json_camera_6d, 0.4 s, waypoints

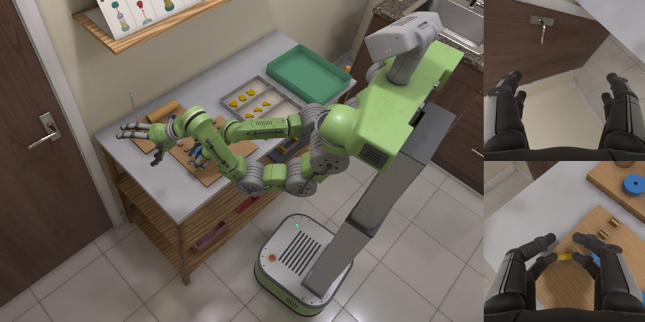R -200 -5 1553, -67 44 60, -2 -81 58, 25, tips 18 -20 146, 18 20 147, -18 21 147, -18 -21 147. L -333 -48 1203, -80 25 54, 57 58 58, 126, tips 18 74 147, 18 -74 147, -18 -74 147, -18 74 147. Base. Camera 2190, 8 -58 -81
{"right": {"position": [-0.200, -0.005, 1.553], "rotation": [-0.740, -0.380, -0.556, -0.017, -0.815, 0.579], "gripper": 0.025, "thumb": [0.018, -0.020, 0.146], "index": [0.018, 0.020, 0.147], "middle": [-0.018, 0.021, 0.147], "ring": [-0.018, -0.021, 0.147]}, "left": {"position": [-0.333, -0.048, 1.203], "rotation": [0.162, -0.775, 0.610, 0.571, 0.578, 0.583], "gripper": 0.126, "thumb": [0.018, 0.074, 0.147], "index": [0.018, -0.074, 0.147], "middle": [-0.018, -0.074, 0.147], "ring": [-0.018, 0.074, 0.147]}, "base": [0.000, 0.000, 0.000]}

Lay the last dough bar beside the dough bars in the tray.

{"right": {"position": [-0.200, -0.001, 1.559], "rotation": [-0.738, -0.380, -0.557, -0.018, -0.815, 0.579], "gripper": 0.024, "thumb": [0.018, -0.020, 0.146], "index": [0.018, 0.020, 0.147], "middle": [-0.018, 0.021, 0.147], "ring": [-0.018, -0.021, 0.147]}, "left": {"position": [-0.333, -0.048, 1.203], "rotation": [0.162, -0.775, 0.611, 0.570, 0.578, 0.583], "gripper": 0.126, "thumb": [0.018, 0.074, 0.147], "index": [0.018, -0.074, 0.147], "middle": [-0.018, -0.074, 0.147], "ring": [-0.018, 0.074, 0.147]}, "base": [0.000, 0.000, 0.000]}
